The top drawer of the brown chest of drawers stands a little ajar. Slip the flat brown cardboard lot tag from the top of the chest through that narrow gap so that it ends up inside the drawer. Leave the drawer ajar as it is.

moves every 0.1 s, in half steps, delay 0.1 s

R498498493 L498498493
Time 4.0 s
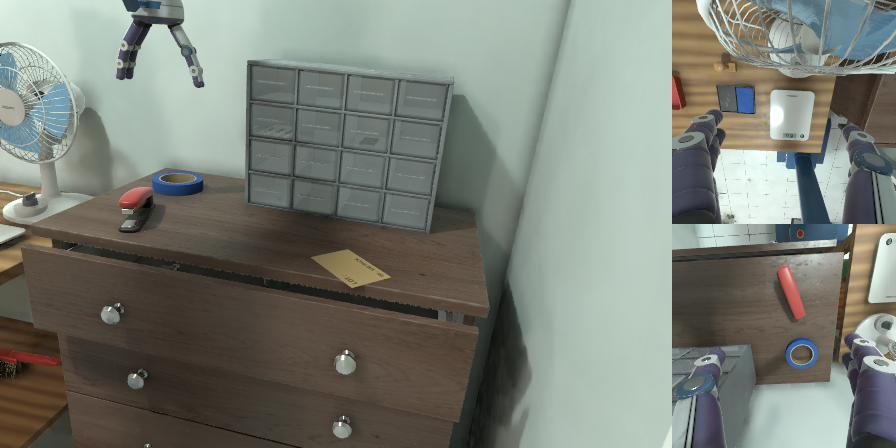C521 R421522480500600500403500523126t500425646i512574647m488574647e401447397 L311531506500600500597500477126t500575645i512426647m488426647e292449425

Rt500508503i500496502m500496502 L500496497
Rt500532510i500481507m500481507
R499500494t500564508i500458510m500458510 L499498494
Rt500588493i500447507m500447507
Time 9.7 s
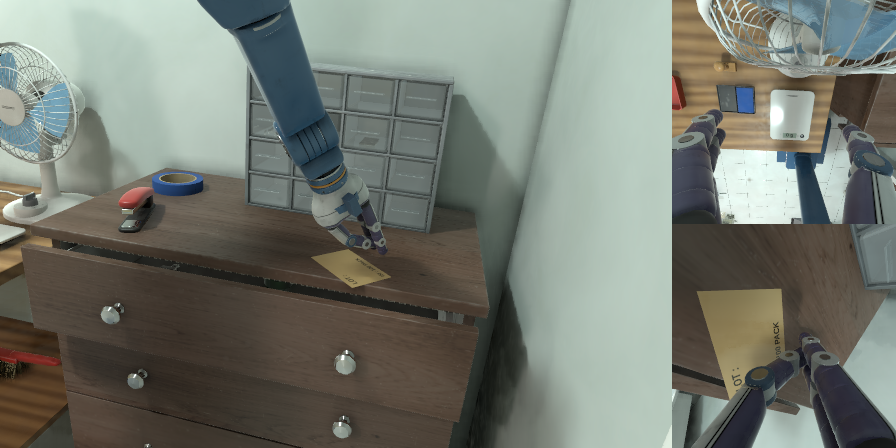C521 R517581432544584530570446547000t500521640i512524658m488524658e463477354 L312531506500600500597500477126t500575645i512426647m488426647e292449425

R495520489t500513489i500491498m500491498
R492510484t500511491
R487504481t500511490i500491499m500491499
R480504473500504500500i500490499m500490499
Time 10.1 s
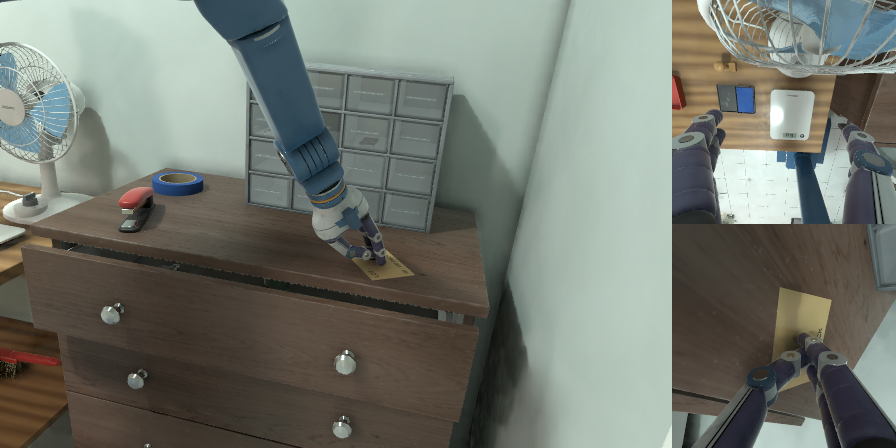C521 R517586432545584531570446547000t500523639i512524657m488524657e461478360 L311530506500600500597500477126t500575645i512426647m488426647e292449425

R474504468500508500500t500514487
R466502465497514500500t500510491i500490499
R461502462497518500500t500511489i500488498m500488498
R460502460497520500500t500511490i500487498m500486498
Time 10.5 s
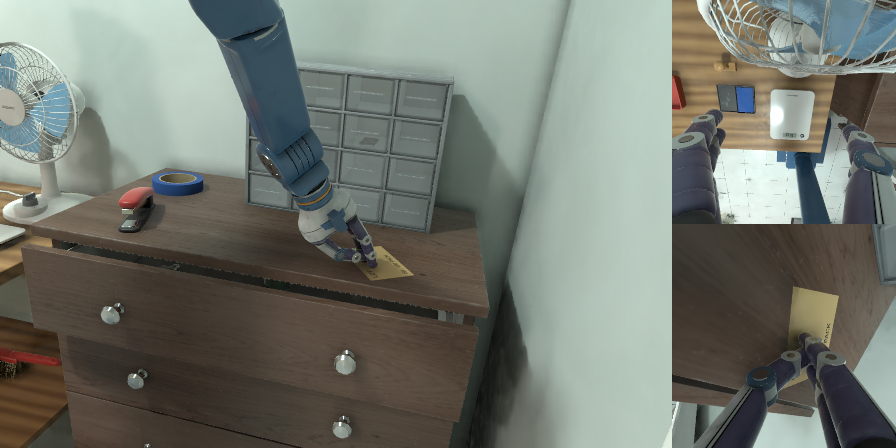C521 R511586428548583527573445540000t500523639i512525657m488525657e462477356 L311530506500600500597500477126t500575645i512426647m488426647e292449425

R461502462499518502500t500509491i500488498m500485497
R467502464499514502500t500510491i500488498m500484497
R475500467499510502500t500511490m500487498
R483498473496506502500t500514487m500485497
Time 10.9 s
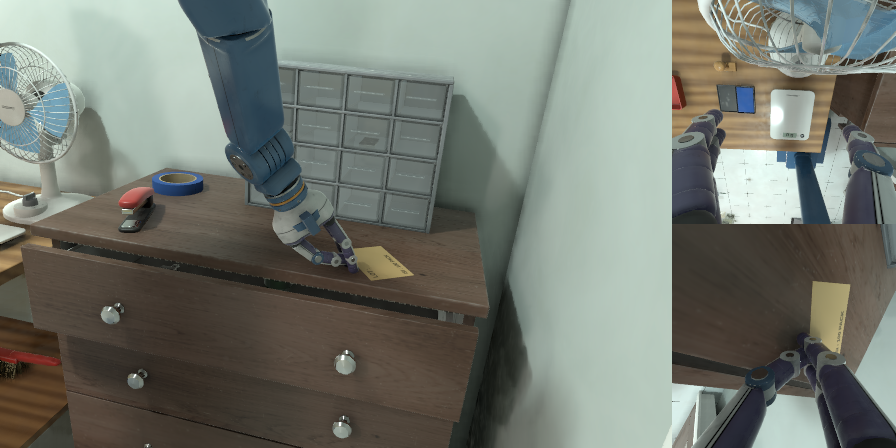C521 R504586424551583523576444533000t500522639i512523657m488523657e463477352 L311530506500600500597500477126t500575645i512426647m488426647e292449425

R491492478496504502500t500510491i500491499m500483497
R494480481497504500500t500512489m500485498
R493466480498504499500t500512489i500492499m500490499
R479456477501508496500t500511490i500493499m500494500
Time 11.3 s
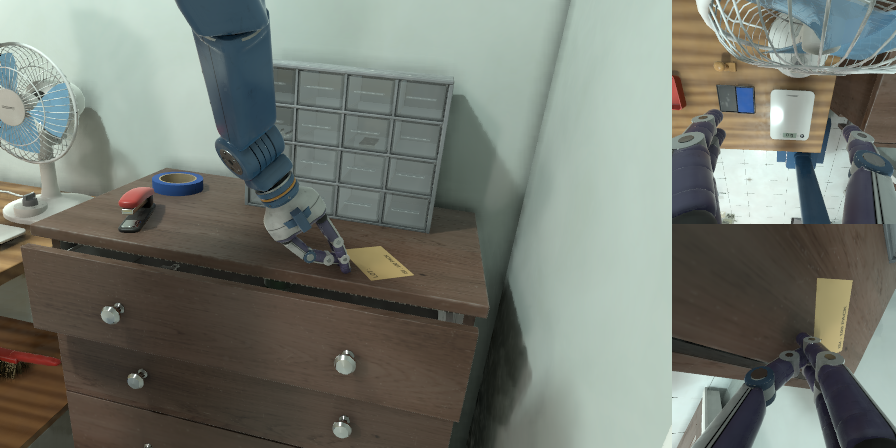C521 R502584423551583521577445532000t500521640i512522657m488521657e463477350 L312531506500600500597500477126t500575645i512426647m488426647e292449425

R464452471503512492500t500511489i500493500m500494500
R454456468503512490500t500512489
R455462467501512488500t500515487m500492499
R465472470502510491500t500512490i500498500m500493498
